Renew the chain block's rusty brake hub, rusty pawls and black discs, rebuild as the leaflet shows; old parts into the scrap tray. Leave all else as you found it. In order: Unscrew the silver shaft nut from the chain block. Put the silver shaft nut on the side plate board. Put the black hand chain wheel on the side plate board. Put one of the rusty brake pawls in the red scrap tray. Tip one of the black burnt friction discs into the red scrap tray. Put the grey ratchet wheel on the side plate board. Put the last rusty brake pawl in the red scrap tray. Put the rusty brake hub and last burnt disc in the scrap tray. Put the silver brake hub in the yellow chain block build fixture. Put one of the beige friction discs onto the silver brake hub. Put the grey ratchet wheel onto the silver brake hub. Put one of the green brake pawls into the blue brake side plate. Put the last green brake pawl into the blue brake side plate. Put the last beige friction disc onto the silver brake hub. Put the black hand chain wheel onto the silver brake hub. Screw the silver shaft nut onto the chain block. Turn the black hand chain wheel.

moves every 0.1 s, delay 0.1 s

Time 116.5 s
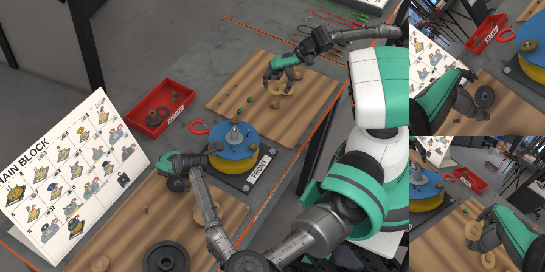C551 R558763515494598481405500533034t515513625i515579625m506543569r490541561l478540555e667729541 L479780438500600500558500419087t515504625i524402625m506403625r490460566l478461559e519726338

R471480462e454482512
R471484461499500500500e449484508
R470482461t501505499i500496500m500500499e449482504
R471484461e449482500
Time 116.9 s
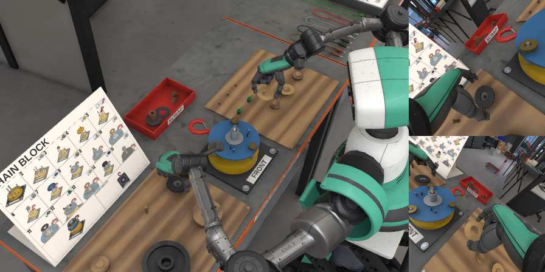C551 R547755501494598480405501533034t515513625i515579625m506543569r490541561l478540555e649722545 L479780438500600500558500419087t515504625i524402625m506403625r490460566l478461559e519726337

R471486460e448483496
R470490460e448483491
R470494460e449486488
R470497460e450488484
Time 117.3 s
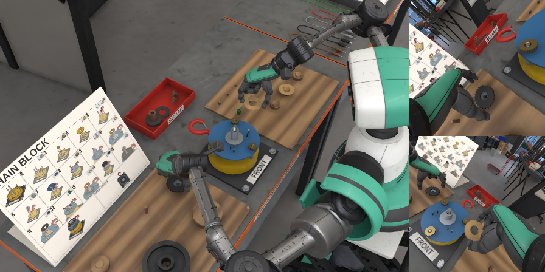C551 R535751485494598480406501533033t516513624i515580625m506543568r490541561l478540555e628715544 L479780438500600500558500419087t515504625i524402625m506403625r490460566l478461559e519726338

R471500461e453491482
R475505466e461493482
R481510474e471496485
R489516486
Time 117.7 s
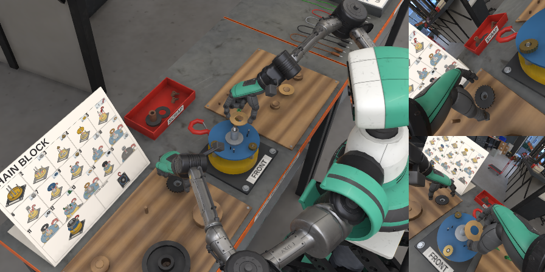C551 R524752470494598481406501533033t516513624i515580625m506543568r490541561l478540555e609711537 L479780438500600500558500419087t515504625i524402625m506403625r490460566l478461559e519726338

R496518495
R500514500
R501505500
hold
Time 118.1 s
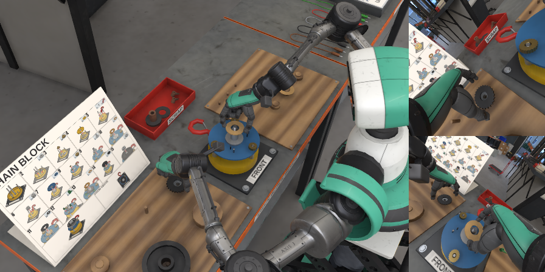C551 R522757468493598481406500533033t516513624i515580625m506543568r490541561l478540555e604712535 L479780438500600500558500419087t515504625i524402625m506403625r490460566l478461559e519726338

hold
hold
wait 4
R500500500501500500500
R501501500
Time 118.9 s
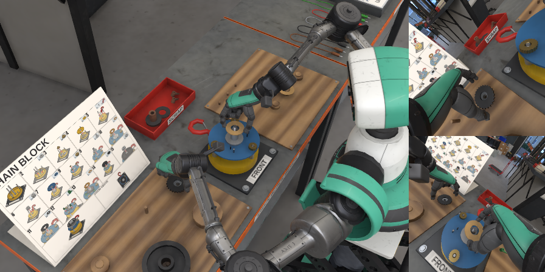C551 R522757468493598481406500533033t516513624i515580625m506543568r490541561l478540555e604712535 L479780438500600500558500419087t515504625i524402625m506403625r490460566l478461559e519726337

R501505499501500500500
R501509499
R500513500
R500516500
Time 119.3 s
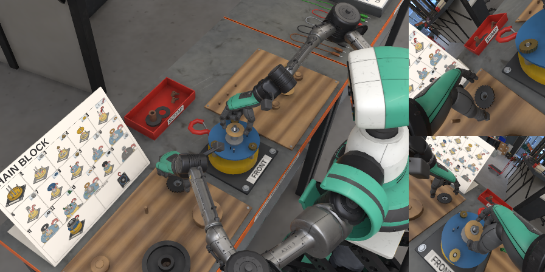C551 R522760468493598482406500533033t516513624i515580625m506543568r490541561l478540555e604713535 L479780438500600500558500419087t515504625i524402625m506403625r490460566l478461559e519726337

R500517500
R501515500
R501510500
hold
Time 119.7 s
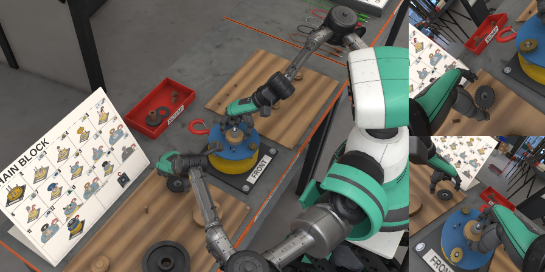C551 R522766468493598482405500533033t516514624i515580625m506543568r490541561l478540555e603716535 L479780438500600500558500419087t515504625i524402625m506403625r490460566l478461559e519726338

R500500500
Rt499504500
hold
R500499500t499502500i500498500 L500503500t500496500i500505500m500505500
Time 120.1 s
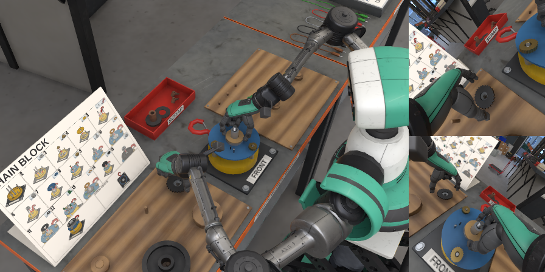C551 R522767468493598482406500533033t515513624i515580625m506543568r490541561l478540555e603716536 L479780438500600500558500419087t515504625i524402625m506403625r490460566l478461559e519726338

Rt501500500i500501500 L500510500
R500498500t501499500 L500516499t500496500i500504500m500505500
R500498500t501498500i500502500 L500517499t500496500i500504500m500505500
R500490500t500498500i500502500 L500513499t500496500i500504500m500505500
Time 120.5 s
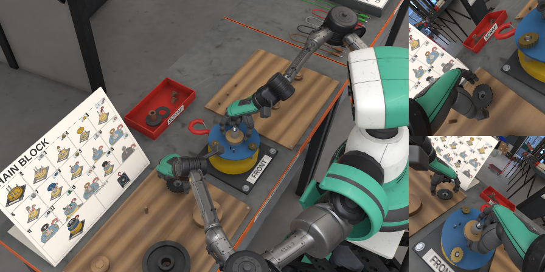C551 R522767468493598482406500533035t516512624i515581625m506543568r490541561l478540555e603716535 L479785438500600500558500419077t515500625i524407626m506408625r490460566l478461559e519726338

R501477500t500497500i500503500e503486498 Lt500496500i500504500m500505500
R501465501t500496500i500504500m500500503r500500502l500500502 Lt500497500i500504500m500505500
R501459502501500499500m500500504r500499503 Lt500496500i500504500m500505500
R502465514502498499500m500500505 Li500504500m500505500
